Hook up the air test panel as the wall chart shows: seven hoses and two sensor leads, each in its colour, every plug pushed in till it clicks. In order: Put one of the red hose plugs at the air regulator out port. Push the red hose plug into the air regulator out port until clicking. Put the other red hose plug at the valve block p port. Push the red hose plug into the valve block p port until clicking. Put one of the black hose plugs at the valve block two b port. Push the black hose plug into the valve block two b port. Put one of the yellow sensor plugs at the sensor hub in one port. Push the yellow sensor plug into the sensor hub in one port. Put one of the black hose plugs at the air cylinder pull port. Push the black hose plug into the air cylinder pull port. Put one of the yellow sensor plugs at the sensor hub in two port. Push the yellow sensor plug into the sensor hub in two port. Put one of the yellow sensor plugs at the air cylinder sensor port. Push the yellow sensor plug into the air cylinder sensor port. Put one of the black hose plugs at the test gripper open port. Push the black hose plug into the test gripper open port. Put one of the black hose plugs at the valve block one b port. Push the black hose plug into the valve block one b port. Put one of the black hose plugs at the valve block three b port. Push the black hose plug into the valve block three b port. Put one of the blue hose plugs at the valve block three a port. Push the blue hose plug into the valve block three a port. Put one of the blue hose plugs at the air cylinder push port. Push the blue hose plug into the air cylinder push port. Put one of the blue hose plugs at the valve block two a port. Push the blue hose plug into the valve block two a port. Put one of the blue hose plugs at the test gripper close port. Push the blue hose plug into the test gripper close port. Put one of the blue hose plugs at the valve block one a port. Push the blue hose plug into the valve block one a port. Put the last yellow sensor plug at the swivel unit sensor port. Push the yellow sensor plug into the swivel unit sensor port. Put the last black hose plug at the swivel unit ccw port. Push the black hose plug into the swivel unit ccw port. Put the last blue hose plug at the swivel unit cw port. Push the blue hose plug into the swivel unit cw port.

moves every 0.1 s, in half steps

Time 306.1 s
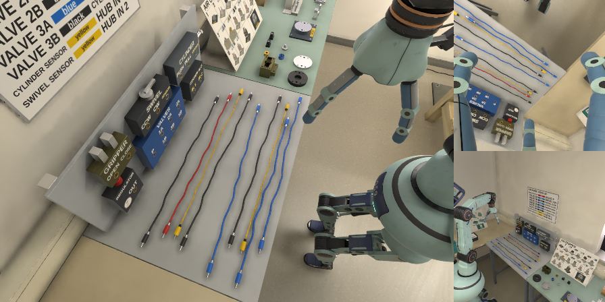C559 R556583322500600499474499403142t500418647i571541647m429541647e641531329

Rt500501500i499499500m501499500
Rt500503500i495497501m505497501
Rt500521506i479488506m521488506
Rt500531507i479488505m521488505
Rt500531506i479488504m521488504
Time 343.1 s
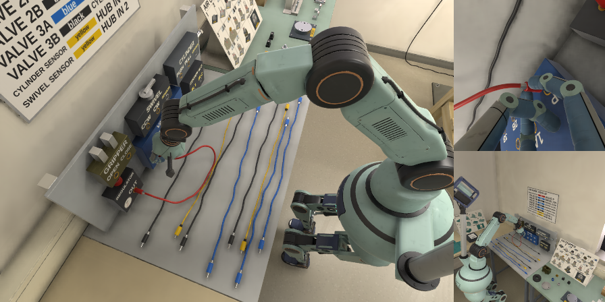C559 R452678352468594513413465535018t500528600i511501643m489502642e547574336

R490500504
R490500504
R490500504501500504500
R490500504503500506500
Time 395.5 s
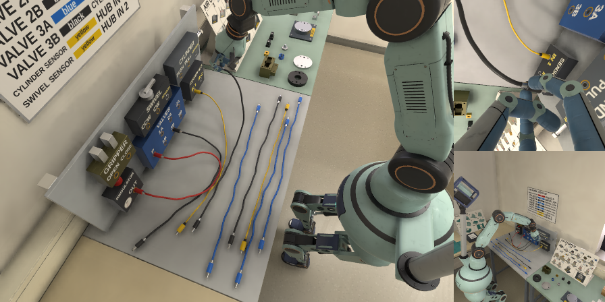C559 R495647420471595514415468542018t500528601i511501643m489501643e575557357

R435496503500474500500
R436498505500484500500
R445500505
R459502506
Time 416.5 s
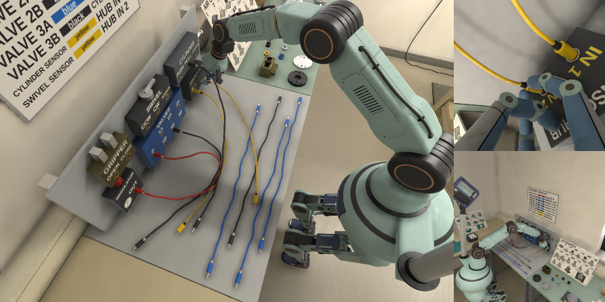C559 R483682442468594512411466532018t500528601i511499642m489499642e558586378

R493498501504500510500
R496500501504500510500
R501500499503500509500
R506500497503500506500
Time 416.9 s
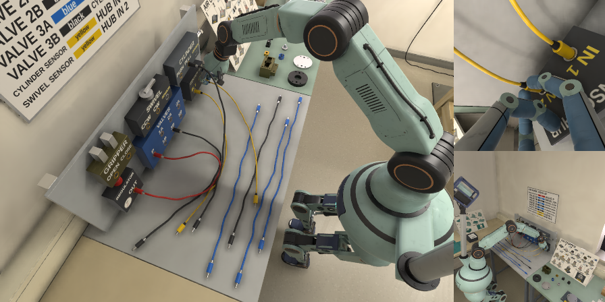C559 R483682441462592514414460531018t500528601i511499642m489499642e559584378

R504500499501500504500
hold
hold
Rt500500501i500503498m500503498
Ri508505499m492505499
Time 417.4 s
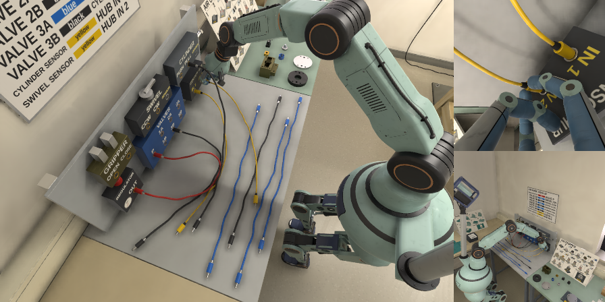C559 R483682441461591514414459531018t500528601i511500642m489500642e560583378

Ri509505499m491505499
Ri509505499m491505499
Rt500500499i504505503m496505503
Rt500500498i499504504m501504504
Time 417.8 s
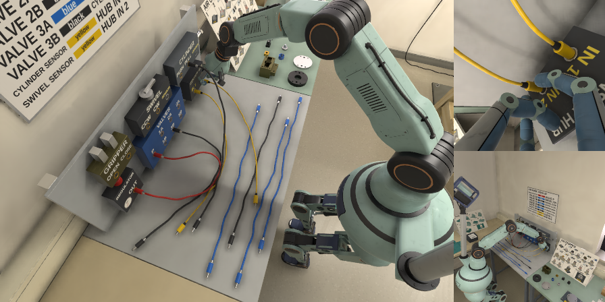C559 R483682441461591514414458531030t500528602i520505640m480506641e560583378

Rt500500499i495502503m505502503
Ri497501503m503501503
Rt500500501i498501502
Rt500500501
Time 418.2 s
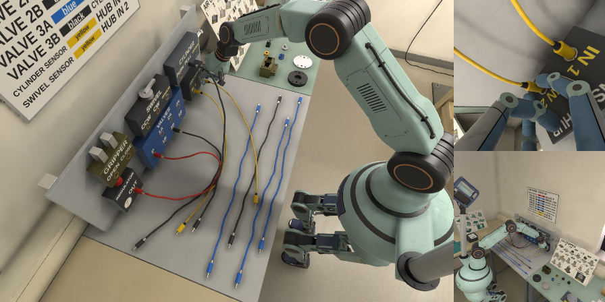C559 R483682441461591514414459531029t500528602i517509646m483509646e560583378

Rt500500502m501500501
Rt500500501
R503500500
R510504496
R517506492
R517506492
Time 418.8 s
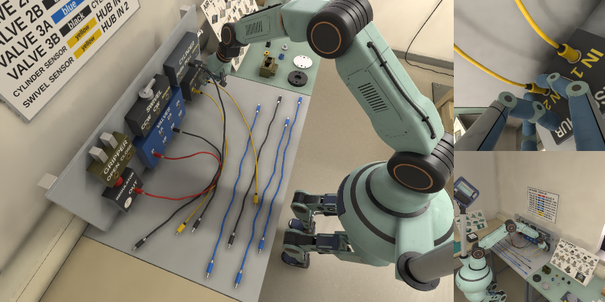C559 R485683441461591514414458531029t500529602i517510646m483509647e561581377

R512504495
hold
hold
R500500500
hold
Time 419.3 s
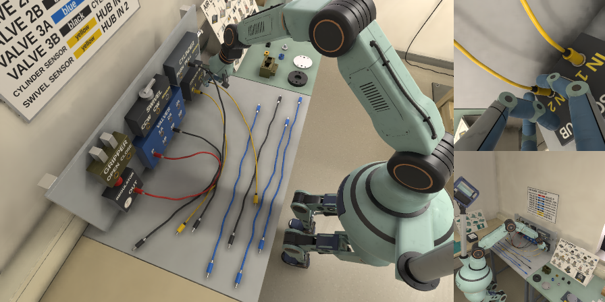C559 R486683440461591514414458531029t500529602i517510646m483509647e561581377

Ri491495501m509495500
Ri491495500m511494499
Ri490494498
Ri493496497m507496497
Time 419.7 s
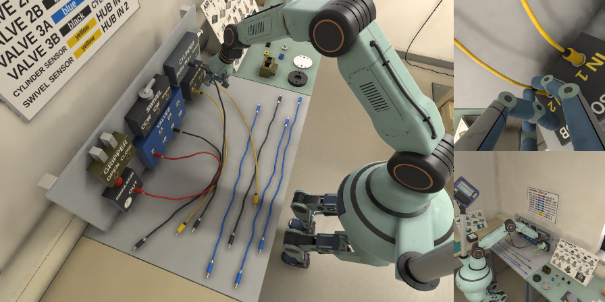C559 R486683440461591514414458531018t500528602i511505647m490505648e561581377

Ri488494495m510495495
Ri485494494m514494493
Ri485494493m517493490
Ri482495491m520494489
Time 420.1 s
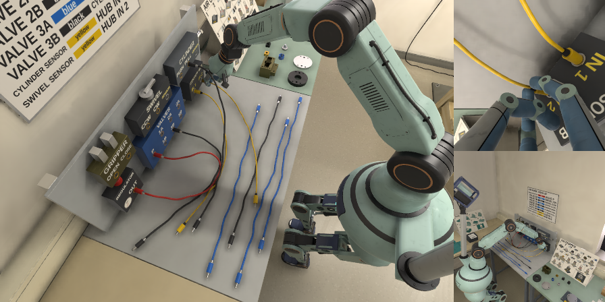C559 R486683440461591514414458531016t500528602i509503648m491503647e561581377

Rt500500499i480495489m521495488
Rt500500498i479496488m521497488
hold
hold
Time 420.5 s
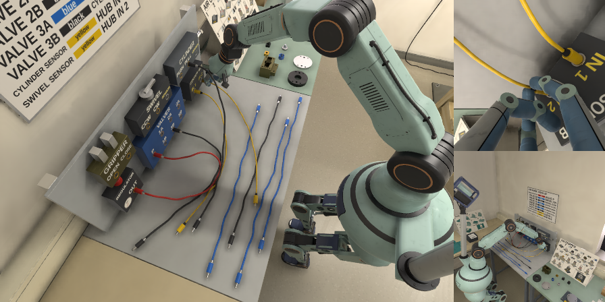C559 R486683440461591514414458531016t500528600i509504647m491503647e561581377

hold
R497498503
R491498503
R486498505
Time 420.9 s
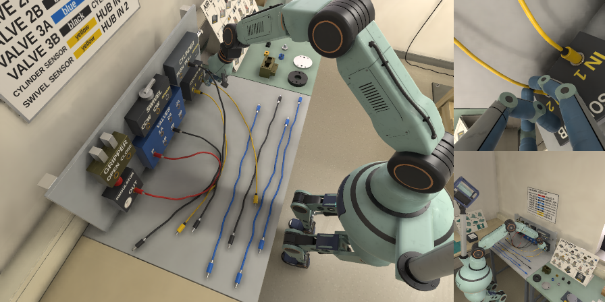C559 R485683440461591514414459531015t500528600i509501647m491501646e561581377

R481498506
R480498508
R480498508i495506499m505506500
R480498508i492513500m507513501
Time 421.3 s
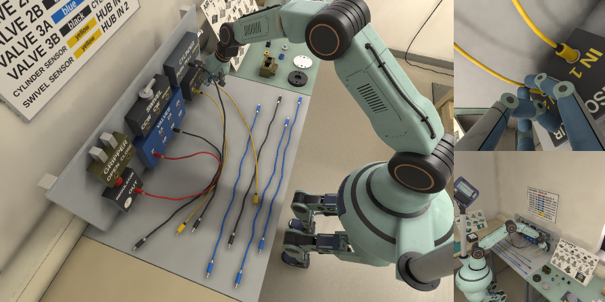C559 R483682441461591513414459531017t500528600i510496645m491496645e560583378

R480498508i492514500m507514501
R484500507m507514501
R483500508t500500501
Ri491513500
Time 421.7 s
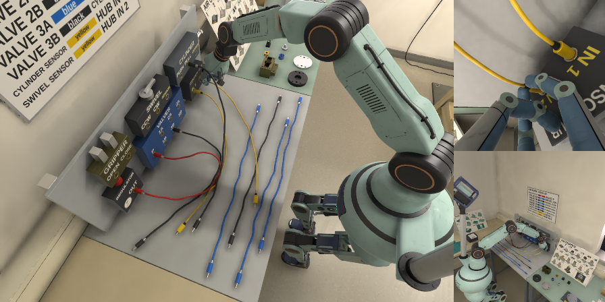C559 R482682442462591513414459531017t500529601i510496645m491496645e559584378

R486500505
R491500503
R500502500
R510502496
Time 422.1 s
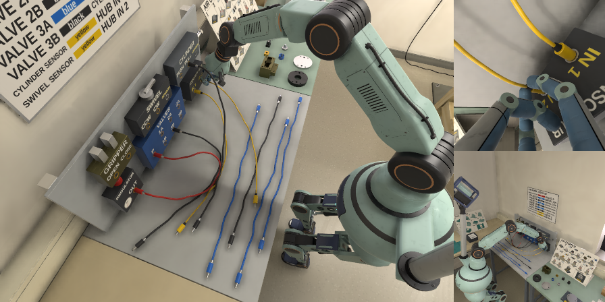C559 R484682441461591513414459531016t500528601i509500646m490500647e560583378

R517500495
R513500496t500499499i495501498m506502498
Ri491497495m510497494
Ri488492492m512494492
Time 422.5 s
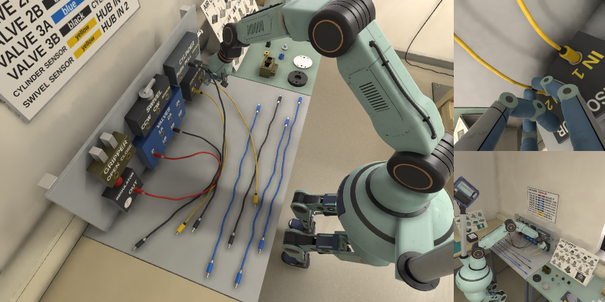C559 R485682440461591514414458531017t500528600i510506648m491506648e561581377

Rt500500501
Ri501502497m499503497
Ri508507499m493507499
Rt500501501i507507499m493507499
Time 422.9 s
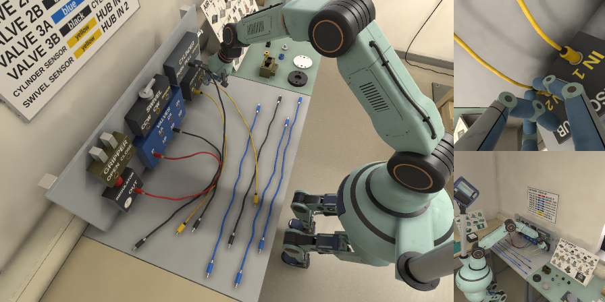C559 R486682440461591514414458531023t500528601i513509645m488509645e561581377

Ri510508502m490507502
Ri505502502m495501502
Rt500500499i502499501m498499501
Rt500499498i499497500
Rt500499499
